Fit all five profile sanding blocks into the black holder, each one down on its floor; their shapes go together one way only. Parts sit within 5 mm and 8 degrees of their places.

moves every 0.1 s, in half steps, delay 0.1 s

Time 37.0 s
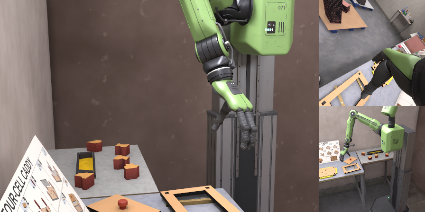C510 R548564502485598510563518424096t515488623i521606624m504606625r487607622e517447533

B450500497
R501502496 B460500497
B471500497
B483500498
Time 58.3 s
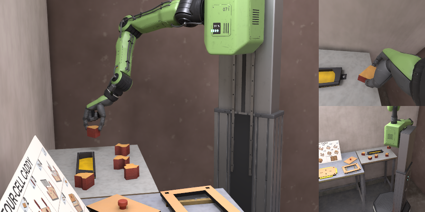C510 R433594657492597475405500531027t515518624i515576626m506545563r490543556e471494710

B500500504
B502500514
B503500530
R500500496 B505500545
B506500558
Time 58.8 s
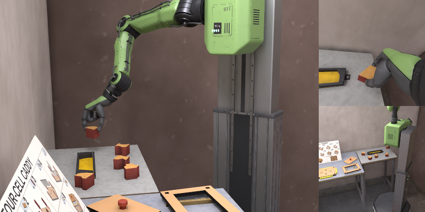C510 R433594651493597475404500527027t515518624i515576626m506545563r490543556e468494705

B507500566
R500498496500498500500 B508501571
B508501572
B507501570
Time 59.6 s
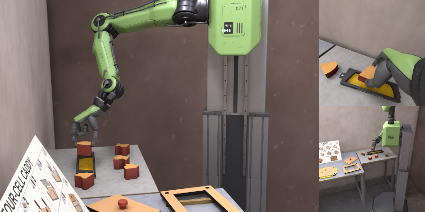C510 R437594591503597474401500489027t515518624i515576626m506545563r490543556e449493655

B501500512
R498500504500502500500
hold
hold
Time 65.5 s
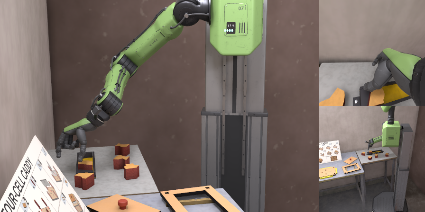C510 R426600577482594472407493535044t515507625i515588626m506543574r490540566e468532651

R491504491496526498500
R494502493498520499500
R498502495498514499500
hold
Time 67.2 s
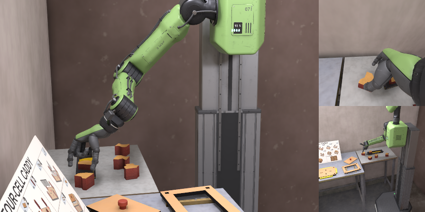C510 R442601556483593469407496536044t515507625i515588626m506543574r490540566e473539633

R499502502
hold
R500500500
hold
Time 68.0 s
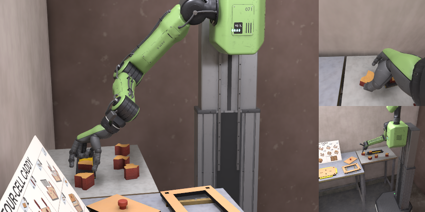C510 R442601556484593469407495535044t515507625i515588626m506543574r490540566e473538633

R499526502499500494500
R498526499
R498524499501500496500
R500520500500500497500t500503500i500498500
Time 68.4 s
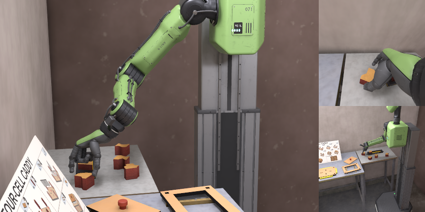C510 R442606556486594468406498535044t515507625i515588626m506543574r490540566e475540633

R502514501500500497500i500497500
R502508501t500502500
R500504500t500504500i500498500
Rt501500500
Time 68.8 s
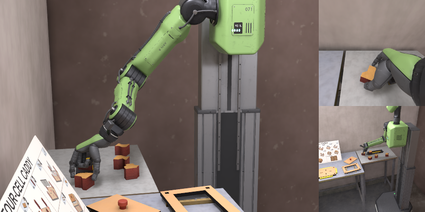C510 R442610556488594469406500535040t515509624i515585626m506543574r490540566e476542632

Rt500505500i500496500
Rt500502500i500499500
Rt500510500i500491500
Rt500510500i500489500
Rt500505500i500493500
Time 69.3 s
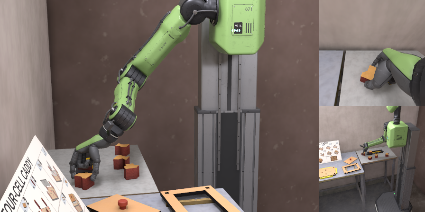C510 R442610556488594469406500535033t515514625i515581626m506543574r490540566e476542632

Rt500504499i501495499
Rt501511498i502489498m500500497r500500497
Rt501517497i502484497
Rm500500497r500500497
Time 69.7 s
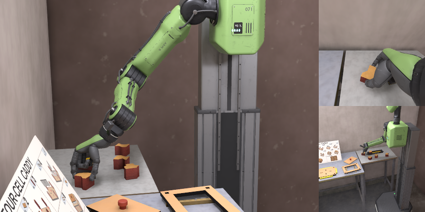C510 R442610556488594469406500535027t515517624i515576626m506543573r490540565e476542632

Rt501519496i501482496m500500497r500500497
Rm500500497
Rm500500497r500500497
R501498498m500500497r500501497
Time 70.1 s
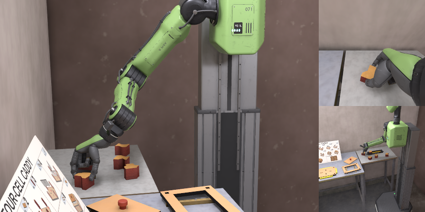C510 R442610556488594469406500535026t515519624i514576625m506543568r490540561e476542632

R503490500
R503478500500500503500m500500497r500501498
R502460501499500507500
R500448503497498510500m500501498r500501498
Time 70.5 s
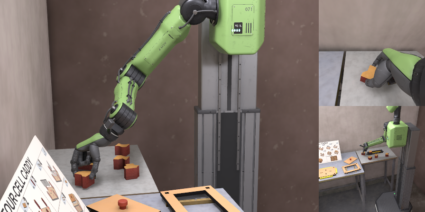C510 R442608556487594469406499535026t515519624i514576625m506543565r490541558e475541633

R497446508490490510500
R493450515484478510500
R489462527488468508500
R485474534493464505500
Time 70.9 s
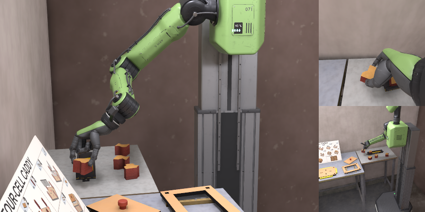C510 R441597557483591461404494528026t515519624i514576625m506544563r490542556e467532638

R487484536500462503500
R489490533507462501500
R493498528514464498500
R497502523517466498500
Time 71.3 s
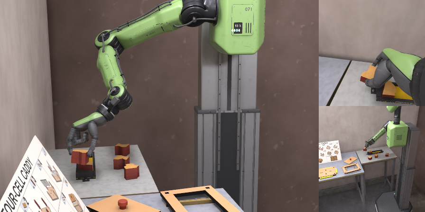C510 R439592564492590457400492501026t515519624i514576625m506544563r490542556e454507640

R502506517518472497500
R506508512515480497500
R507508508511488496500
R505506507507492498500
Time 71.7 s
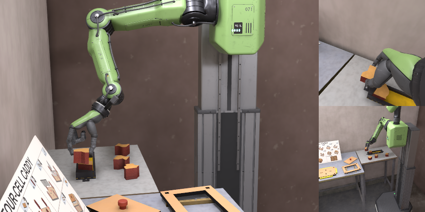C510 R439593567502595467402495480026t515519624i514576625m506544563r490542556e449490628

hold
hold
hold
hold
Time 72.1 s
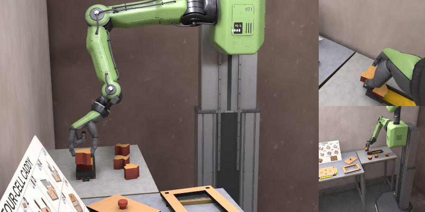C510 R440594568504595470403497476026t515519624i514576625m506544563r490542556e449488625

B499500499
B491500496
B477500490
B462500484
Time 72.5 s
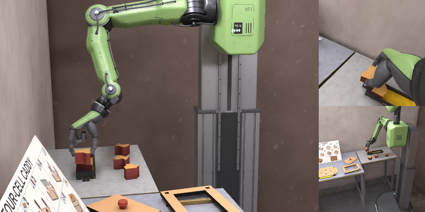C510 R439594570504596471403497477026t515519624i514576625m506544563r490542556e448488626

B450501480
B444501477
B445501478
B453501481
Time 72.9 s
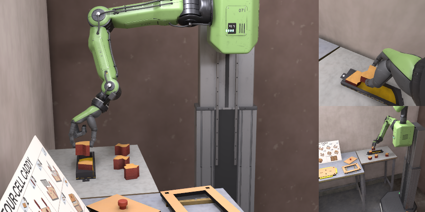C510 R434594598502595470402497483026t515519624i514576625m506544563r490542556e447488653

B464500485
B480500492
hold
hold
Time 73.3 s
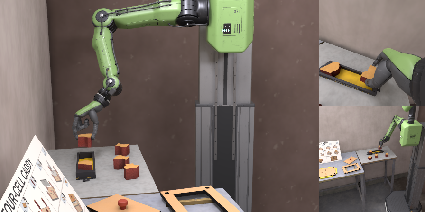C510 R432594620501595470401497487026t515519624i514576625m506544563r490542556e447488675

hold
hold
hold
hold
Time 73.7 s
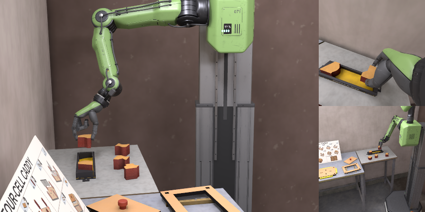C510 R432594619501595470401497487026t515519624i514576625m506544563r490542556e447488674

hold
hold
hold
hold
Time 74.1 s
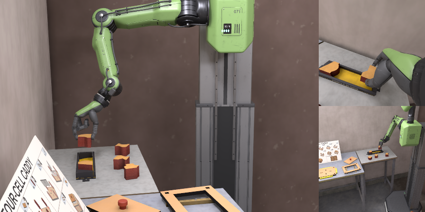C510 R432594620501595470401497487026t515519624i514576625m506544563r490542556e447488675

R502510501500494496500
R500522500501488491500
R499528502497490493500
R499528502495496497500t500518496i503482496m500501499r500501500
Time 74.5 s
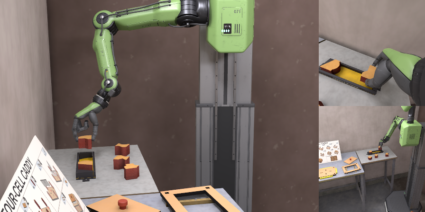C510 R432597620505595471401500483026t515519624i514576625m506544563r490542556e447491679

R502526501
R502520497
R502512497
R501506498500500500500
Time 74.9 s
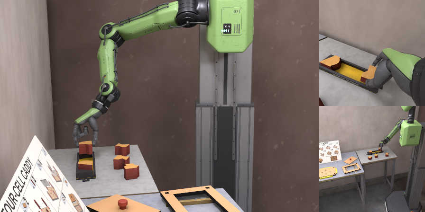C510 R432602620507595468402501481027t514518624i515576625m506545563r490543556e452503691

R498502499
hold
R501500498
hold
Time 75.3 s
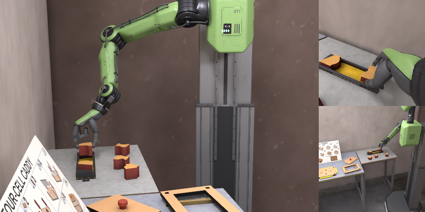C510 R432603620507595468402501481027t514518624i515576625m506545563r490543556e453505692

R500500500500500500500
Rt503518497i502482497
hold
R502502501498504499500
R502504501497508498500
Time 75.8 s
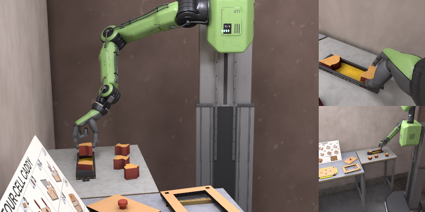C510 R432603620507595468402501481027t515518624i516576625m506545563r490543556e454505692

R502504501
R500504500
R500506500
R500506500
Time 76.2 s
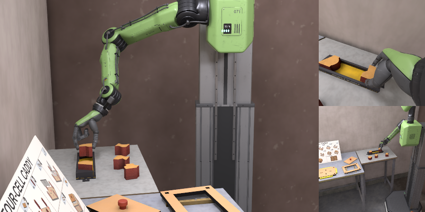C510 R432604620507594466401501485027t515518624i516576626m506545563r490543556e454507693

R500510500
R500514500
R502516501
R501514503
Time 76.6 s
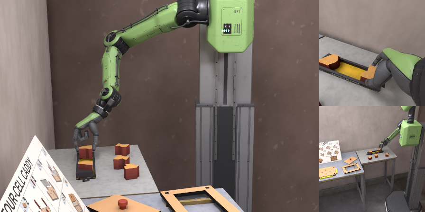C510 R432606620507594466401501485027t515519624i516576626m506545563r490543556e457512695

R501510503
R499506502
R500504500
hold
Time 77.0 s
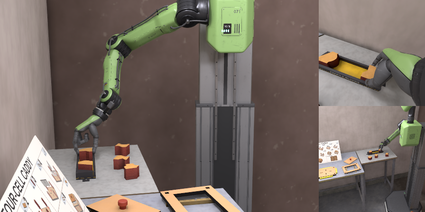C510 R432609621507594467401502485027t515519624i516576626m506545563r490543556e459514696

hold
Rt502514498i501486498
Rt500505499i500495499
Rt500499500i500501500
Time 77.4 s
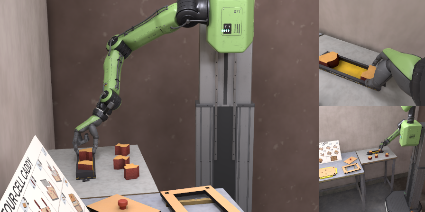C510 R432609621507594467401502485027t515518624i516576626m506545563r490543556e459515696

Rt500498500i500502500
Rt500497500i500503500
Rt500496500i500504500
Rt500495500i500505500m500499505r500498504
Ri500502500m500498507r500499505
Rm500499508r500499505
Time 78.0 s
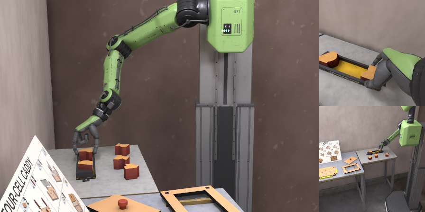C510 R432609621507594467401502485035t515513624i516582626m506545564r490542557e459515696

Rm500500506r500499506
Rt500496500i500504500m500500504
R499490502498500499500t500495500i500505500m500500503r500499504
R498478499498498496500
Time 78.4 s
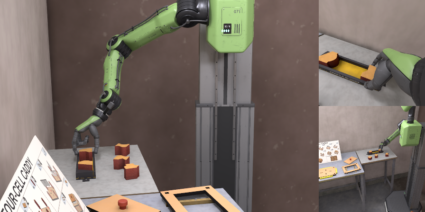C510 R432609621507594467401502485038t515510624i516583626m506544572r490541564e459515696

R498466489496484491500
R500462474500468486500
R504462455499460483500
R509464444497458482500
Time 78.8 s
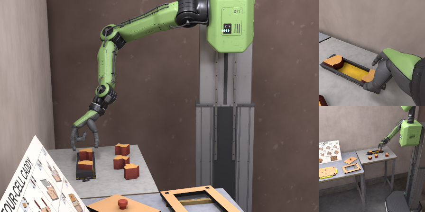C510 R432602618516593466404507473044t515507624i515587626m506543574r490540566e451501689

R514460436496456481500
R519454436495456482500
R524448435493454481500
R531440437492450483500
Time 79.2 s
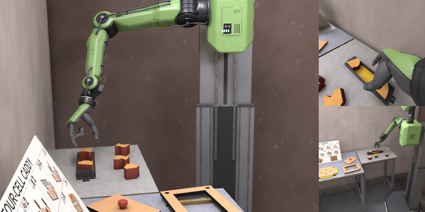C510 R436593604541588474421519441044t515506624i516587626m506544574r490540566e447488674

R536432435492448486500
R541426438490448489500
R544422442488446493500
R545420448487444499500
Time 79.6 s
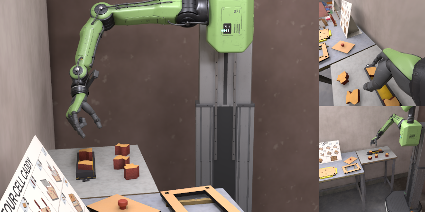C510 R443580593555582486447521418044t515506624i516587626m506544574r490540566e446482666

R545422448485446505500
R545426451486448510500
R545432451485448516500
R543440454483450523500
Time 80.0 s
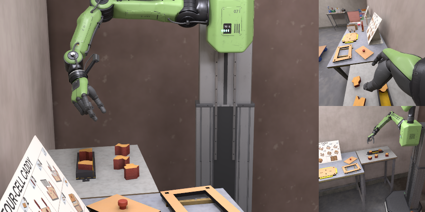C510 R452564582555583500483512402044t515506624i516587626m506544574r490540566e447473656

R541452457481454526500
R540464463482458529500
R533476471486464526500
R526486478491472522500
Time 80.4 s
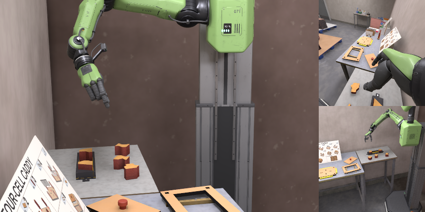C510 R461554573537593505516499401044t515506624i516587626m506544574r490540566e450464648

R516492486493482515500
R510496492495488508500
hold
R502500501499498502500
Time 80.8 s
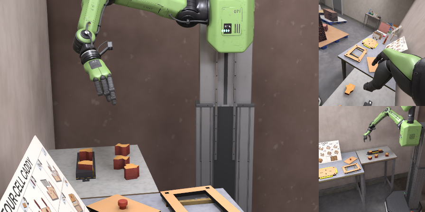C510 R464552570524597505532497405044t515506624i516587626m506544574r490540566e452460644

hold
hold
B499500501
B490500508
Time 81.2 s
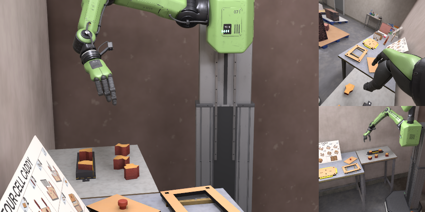C510 R464552570523597505533497406044t515506624i516587626m506544574r490540566e452460644

B476500521
R502496504 B462499532
B458499535
B464499529
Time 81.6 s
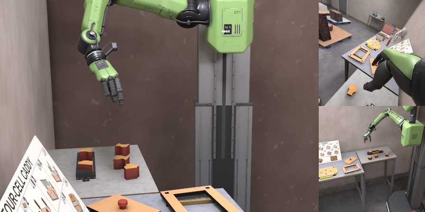C510 R471552571523597506538497407044t515506624i516587626m506544574r490540566e455460646

B479500516
hold
hold
hold
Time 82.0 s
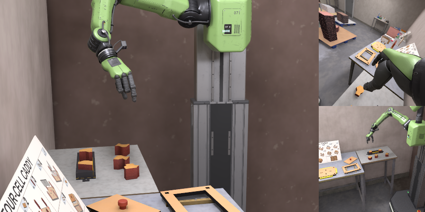C510 R477551577523597507543496410044t515506624i516587626m506544574r490540566e457460649

R500498503
hold
hold
hold
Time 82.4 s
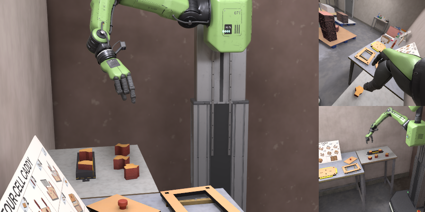C510 R477551577523597507543497410044t515506624i516587626m506544574r490540566e457460649

hold
hold
hold
hold
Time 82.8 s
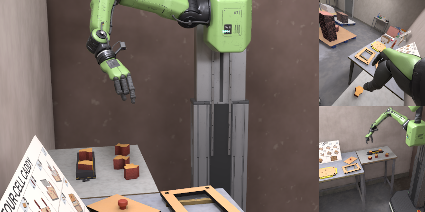C510 R477552577523597507543497410044t515506624i516587626m506544574r490540566e457460649

R500506500e500506500
R501518498e500516500
R501530498e500530500
R500538500e500540500
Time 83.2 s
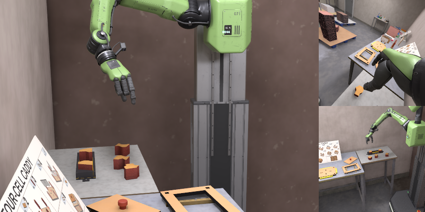C510 R477553577523597507543497410044t515506624i516587626m506544574r490540566e457461649

R500546500e500544500
R500554500e500546500
R501554498e500548500
R500552497e500546500
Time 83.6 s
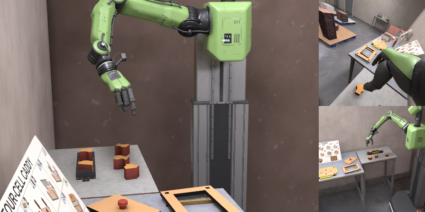C510 R477563577522597507543497410044t515506624i516587626m506544574r490540566e457470649

R500550497e500546500
R500548497e500546500
R502546497e500544500
R501548496e500546500
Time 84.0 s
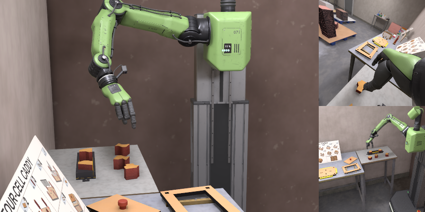C510 R477574577522597507542497409044t515506624i516587626m506544574r490540566e457480649

R500548497e500546500
R500546497e500546500
R500548497e500546500
R501548498e500546500
